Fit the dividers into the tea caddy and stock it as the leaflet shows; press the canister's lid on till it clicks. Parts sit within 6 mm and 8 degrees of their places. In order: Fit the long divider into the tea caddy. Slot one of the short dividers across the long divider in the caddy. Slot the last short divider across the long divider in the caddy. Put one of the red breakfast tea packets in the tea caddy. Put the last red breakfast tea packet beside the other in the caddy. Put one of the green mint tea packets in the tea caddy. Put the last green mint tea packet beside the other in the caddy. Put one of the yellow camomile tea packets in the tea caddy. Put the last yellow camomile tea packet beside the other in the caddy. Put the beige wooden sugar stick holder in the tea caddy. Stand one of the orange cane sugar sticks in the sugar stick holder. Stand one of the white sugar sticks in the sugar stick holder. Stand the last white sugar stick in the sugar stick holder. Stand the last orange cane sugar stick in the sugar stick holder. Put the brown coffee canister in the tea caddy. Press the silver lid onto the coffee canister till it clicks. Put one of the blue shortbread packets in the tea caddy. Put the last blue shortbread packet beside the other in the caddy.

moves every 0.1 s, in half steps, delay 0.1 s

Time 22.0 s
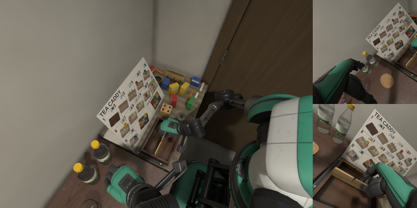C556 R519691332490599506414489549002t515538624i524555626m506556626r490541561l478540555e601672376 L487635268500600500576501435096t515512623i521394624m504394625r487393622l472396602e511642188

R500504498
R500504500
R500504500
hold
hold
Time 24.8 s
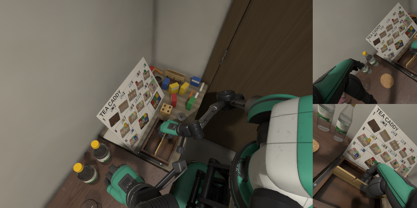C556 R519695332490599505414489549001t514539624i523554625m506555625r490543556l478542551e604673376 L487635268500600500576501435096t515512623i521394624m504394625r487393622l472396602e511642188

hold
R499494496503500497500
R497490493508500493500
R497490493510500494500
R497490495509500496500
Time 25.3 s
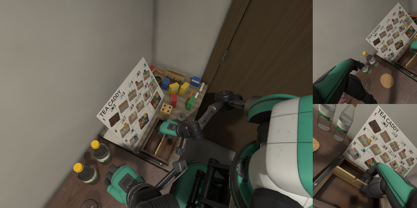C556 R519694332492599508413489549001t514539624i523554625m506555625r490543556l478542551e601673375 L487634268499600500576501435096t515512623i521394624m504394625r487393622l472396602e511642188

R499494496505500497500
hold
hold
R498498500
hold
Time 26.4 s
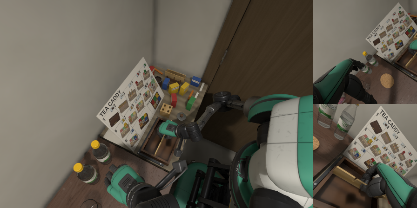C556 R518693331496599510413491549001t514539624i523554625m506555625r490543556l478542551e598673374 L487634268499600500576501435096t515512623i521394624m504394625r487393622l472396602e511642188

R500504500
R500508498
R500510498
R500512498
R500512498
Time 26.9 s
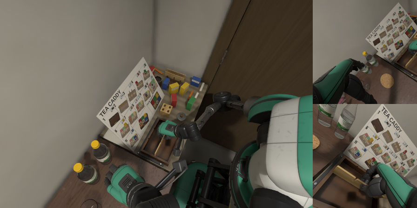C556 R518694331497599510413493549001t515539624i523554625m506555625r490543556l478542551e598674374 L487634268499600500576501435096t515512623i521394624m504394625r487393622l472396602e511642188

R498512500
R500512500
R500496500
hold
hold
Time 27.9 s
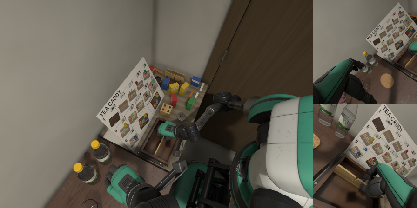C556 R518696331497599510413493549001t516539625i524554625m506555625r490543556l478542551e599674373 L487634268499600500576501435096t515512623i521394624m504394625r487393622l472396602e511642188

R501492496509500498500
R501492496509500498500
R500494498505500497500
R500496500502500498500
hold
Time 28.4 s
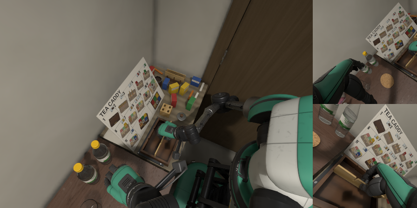C556 R518694331500599515413492548001t516539625i524554626m506556625r490543556l478542551e595674372 L487635268500600500576501435096t515512623i521394624m504394625r487393622l472396602e511642188

R500500500
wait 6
Rt500510496
R502500500
hold
hold
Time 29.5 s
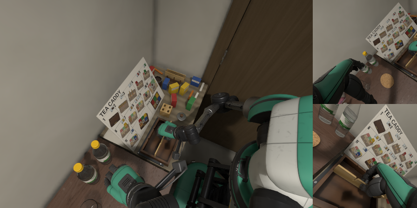C556 R518694331500599515413492548001t516539624i524554626m506555625r490543556l478542551e595674372 L487635268500600500576501435096t515512623i521394624m504394625r487393622l472396602e511642188

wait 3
R500500500
R500502500
R500506500
R502508500
R502510500
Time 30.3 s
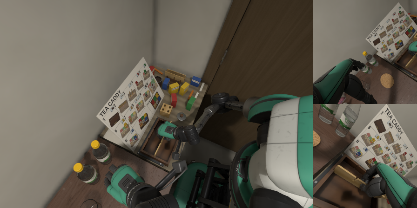C556 R518695331499599515413492548001t516539624i524554626m506555625r490543556l478542551e595674372 L487635268500600500576501435096t515512623i521394624m504394625r487393622l472396602e511642188

R502512502
R502512502
R502512502
R502514500
R502514500
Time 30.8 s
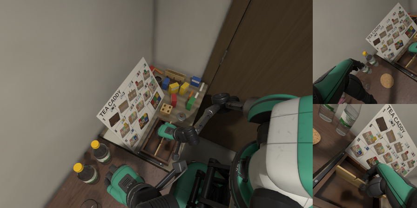C556 R518698331499599516413492548001t516539624i524554626m506555625r490543556l478542551e597674372 L487634268499600500576501435096t515512623i521394624m504394625r487393622l472396602e511642188

R500510500
hold
R500500498
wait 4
Rt500507498i499495498m500496498
Rt500503499i500498499m500499499
Rt500499500i500501500m500501500
Rt500499500m500501500
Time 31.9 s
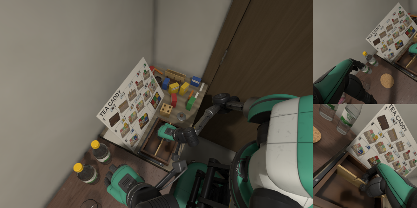C556 R518700331500599515413492548003t515538624i524555626m507556625r490543556l478542551e597675372 L487635268500600500576501435096t515512623i521394624m504394625r487393622l472396602e511642188

Rt500498500i500502500m500502500
Rt500498500i500502500m500502500
Rt500496500i500506500m500504500r500500501l500500501
Ri500505500r500499502l500499504
Rt500497500i500503500r500498506l501497504
Rr500499504l501499504
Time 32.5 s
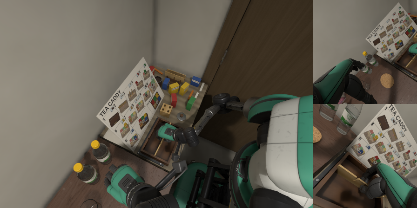C556 R518700331500599515413492548011t515534624i524560626m507560626r490542557l478541552e597675372 L487635268500600500576501435096t515512623i521394624m504394625r487393622l472396602e511642188

R500498500
R500482502r500500502l500500502
R501460504500502500500i500499500m500499500
R500446518500510500500r500500502l500500502
R500440539500522502500r500500502
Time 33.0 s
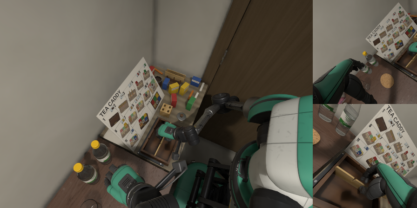C556 R518696331500599516413492549013t515533624i524561626m507561626r490541562l478540556e596674372 L487635268500600500576501435096t515512623i521394624m504394625r487393622l472396602e511642188

R506454567500530502500r500500502l501500502e502482519
R517476590499536504500r500500502e528482531
R523490603499538504500e544484534
R526496606499538504500r500499501l500499501
R526498608499538504500r500499501
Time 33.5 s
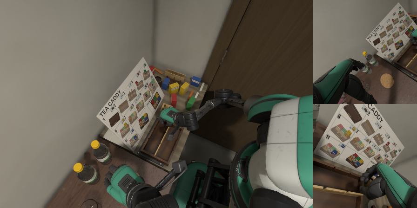C556 R521686350501599514430491571012t515533624i524560626m507560626r490541565l479540559e600670377 L487635268500600500576501435096t515512623i521394624m504394625r487393622l472396602e511642188

R526500606502536502500
R526500606502536502500
R526498606501538504500e540478521
R528500606501538504500e535476520
R529500604503538505500
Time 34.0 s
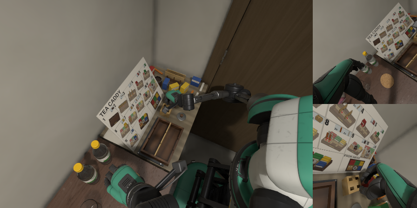C556 R528686379502599513459489591012t515533624i524560626m507560626r490540566l478539560e612666384 L487635268500600501576501435096t515512623i521394624m504394625r487393622l472396602e511642188

R529500604503536503500
R526498606503536503500
R526500606503538503500
R529500604503538503500e508484510
R529500604503538505500
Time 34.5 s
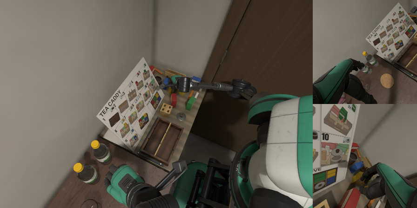C556 R536686408504599513493487599012t515533624i524560626m507560626r490540566l478539560e619662387 L487634268499600500576501435096t515512623i521394624m504394625r487393622l472396602e511642188

R529502604503536505500
R529502604503536503500
R527504600504538501500
R522512587504534501500
R516522567505528503500
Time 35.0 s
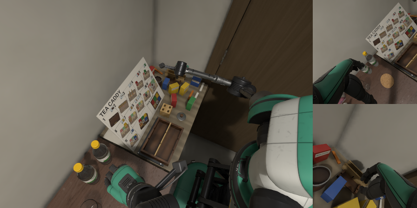C556 R544687437505599514528485595012t515533624i524560626m507560626r490540566l478539560e616659388 L487634268499600500576501435096t515512623i521394624m504394625r487393622l472396602e511642188

R508528539504520501500
R501530513502510500500
R498518500
hold
hold
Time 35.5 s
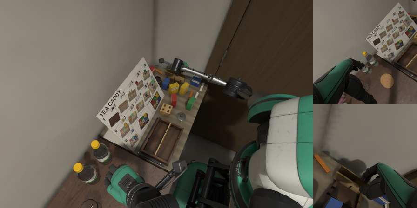C556 R546693446507599514543484589012t515533624i524560626m507560626r490540566l478539560e612660387 L487635268500600500576501435096t515512623i521394624m504394625r487393622l472396602e511642188

hold
hold
R500514500
R498526498e504502499
R498530498500498500500
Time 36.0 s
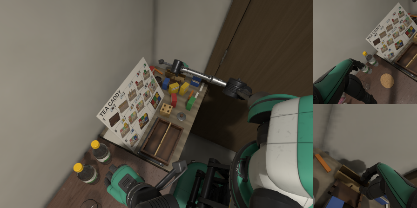C556 R546695446506599515542484589012t515533624i524560626m507560626r490540566l478539560e612661387 L487635268500600500576501435096t515512623i521394624m504394625r487393622l472396602e511642188

R500524500
R500514500
hold
hold
Rt500505500i500494500m500494500
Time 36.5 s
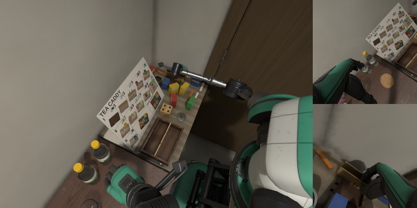C556 R545699446506599515542484589012t515533624i524560626m507560626r490540566l478539560e612661387 L487634268499600500576501435096t515512623i521394624m504394625r487393622l472396602e511642188

hold
Rt500505500i500493500m500494500
Rt500505500i500494500m500494500
R500488500t500503499i499498499m500498499
R500470500t501505498i499497498m499498498r500500498l501501498
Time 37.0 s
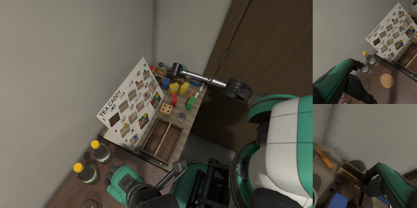C556 R545699446506599515542484589002t515537625i525554627m507554626r490540566l478539560e612661387 L487635268500600500576501435096t515512623i521394624m504394625r487393622l472396602e511642188

R500458500500492500500i499498498r500500497
R498456498500478500500l501500497
R499456496500468500500r500500497l500500498
R499458496500464500500
R497458493500462500500
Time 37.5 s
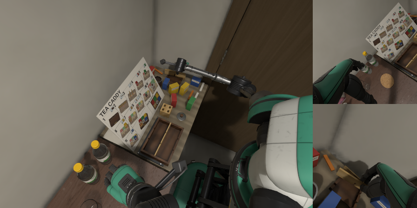C556 R545688445504599516525484595002t515537624i524554625m506554625r490540562l479539556e617658389 L487634268500600500576501435096t515512623i521394624m504394625r487393622l472396602e511642188

R495462487498462500500r500501499l500501499
R493468478498462500500
R492476472498462500500
R490482463500462502500e541468507
R489486459500462502500
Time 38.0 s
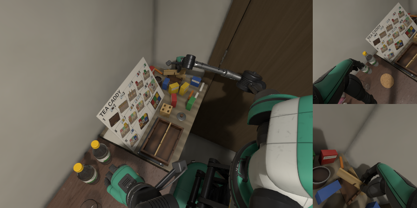C556 R543680440499599516490484598002t515537624i524554625m506554625r490541561l478540555e628652391 L487635268500600500576501435096t515512623i521394624m504394625r487393622l472396602e511642188

R488488452498462500500
R484490450498462500500
R483494445498462500500
R484496443498464500500
R484498441500464500500
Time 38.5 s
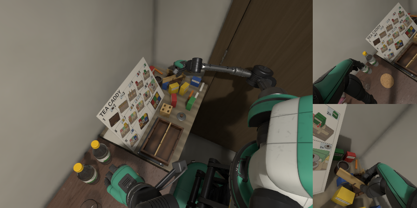C556 R539678426494599514456485589002t515537624i524554625m506554625r490541561l478540555e637643392 L487635268500600500576501435096t515512623i521394624m504394625r487393622l472396602e511642188

R485500437500462500500
R483500437498462500500
R481502437498462500500
R481502437500462500500e508476502
R481502435500462500500e506484501
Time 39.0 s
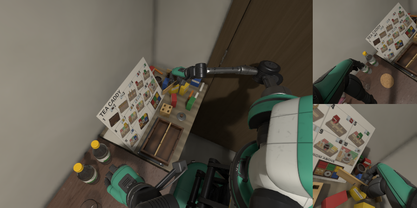C556 R534678409491599511428485568002t515537624i524554625m506554625r490541561l478540555e642637393 L487635268500600500576501435096t515512623i521394624m504394625r487393622l472396602e511642188

R481502435498462500500e500496500
R481502435498462500500
R481502435498462500500
R481504435498462500500t500504499m500499500
R479502434500462500500
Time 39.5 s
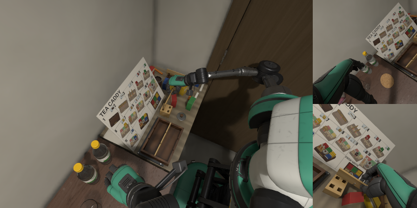C556 R529679391488599507409486538002t515537624i524554625m506554625r490541561l478540555e642637393 L487635268500600500576501435096t515512623i521394624m504394625r487393622l472396602e511641188

R481504435500462500500
R481504435500462500500
R481502435500462500500
R482502433498462500500
R481502435498462500500
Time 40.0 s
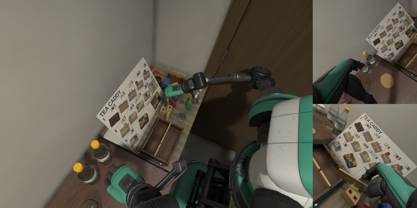C556 R524680373487599504401487504002t514537624i524554625m506555626r490541561l478540555e637646392 L487634268499600500576501435096t515512623i521394624m504394625r487393622l472396602e511641188

R481502435500462500500
R481504435500464498500
R481504435500464498500
R481502435500462500500
R483502435500462500500
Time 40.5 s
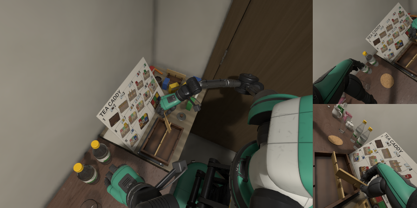C556 R519681355488599500406488469002t514537624i524554625m506555626r490541561l478540555e626655390 L487635268499600500576501435096t515512623i521394624m504394625r487393622l472396602e511641188

R483504435500462500500
R483504437500462500500
R483502439500462500500
R484502441500462500500
R484504443500462500500
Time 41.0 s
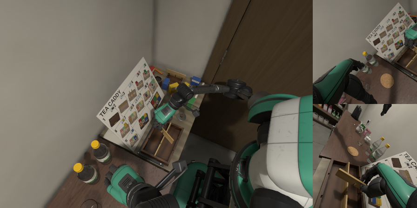C556 R514682338489599496423489438002t514537624i524554625m506555626r490541561l478540555e612662386 L487635268499600500576501435096t515512623i521394624m504394625r487393622l472396602e511641188

R486504450500464500500
R489506457500464500500
R491506467500464500500
R495506485500468500500
R499508496500474500500
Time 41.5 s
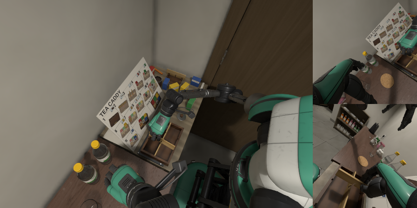C556 R511684326491599493448490415002t514537624i524554625m506555626r490541561l478540555e599665381 L487635268499600500576501435096t515512623i521394624m504394625r487393622l472396602e511641188

R500512500500484500500m500497499
R502512500500492500500
R502506500
R500500500
hold
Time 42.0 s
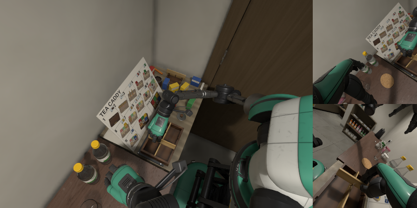C556 R511686326492599493458490410002t514537624i524554625m506554626r490541561l478540555e597665380 L487635268500600500576501435096t515512623i521394624m504394625r487393622l472396602e511641188

hold
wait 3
R500502500505504497500
R498506500507506495500
R498506498505504497500
R498508500
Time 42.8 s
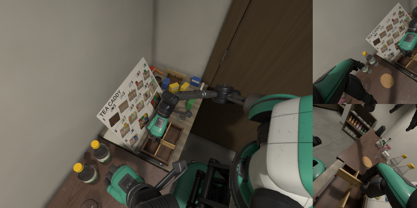C556 R511687326494600496455494411002t514537624i524554625m506554626r490541561l478540555e596665380 L487635268500600500576501435096t515512623i521394624m504394625r487393622l472396602e511641188

R500508500
R500510500
R500508500
R500508500
hold
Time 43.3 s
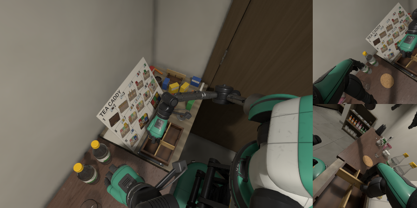C556 R510690326494600496455494411002t514537624i524554625m506554626r490541561l478540555e596665379 L487635268500600500576501435096t515512623i521394624m504394625r487393622l472396602e511641188

hold
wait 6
R502502500
R502504500
R500504500
R500504500
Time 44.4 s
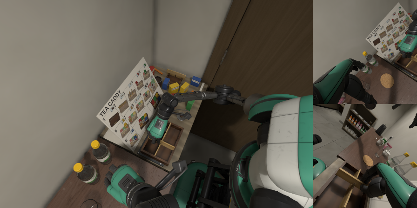C556 R511691326494600496455494411002t514537624i524554625m506554626r490541561l478540555e597666379 L487635268500600500576501435096t515512623i521394624m504394625r487393622l472396602e511641188

hold
R500504500
R500504500
R500504498
R502504500
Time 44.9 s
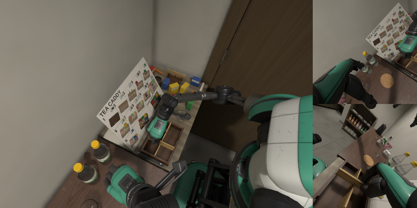C556 R510692326494600496455494411002t514537624i524554625m506554626r490541561l478540555e597666379 L487635268500600500576501435096t515512623i521394624m504394625r487393622l472396602e511641188

hold
R500500500
hold
hold
hold
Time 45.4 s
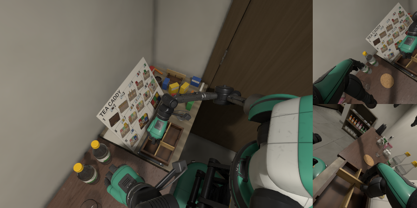C556 R511692326494600496455494411002t514537624i524554625m506554626r490541561l478540555e597666379 L487635268500600500576501435096t515512623i521394624m504394625r487393622l472396602e511641188

R498500500503500497500t501509497i499497499m500496498r500501499l500500499
R498504500503500495500t501511496i499496498m500495497r500501497l500501498
R498506500i499495498
R500508500r499501497l500501498
R500512500i499495499l500501498
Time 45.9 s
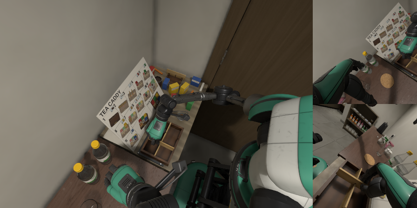C556 R510693326497600498455496411001t515538624i524554625m507554625r490542559l478541553e596666379 L487635268500600500576501435096t515512623i521394624m504394625r487393622l472396602e511641188

R500514500t501510497r500501498
R500516500
R500518502
R500518500
R500514500
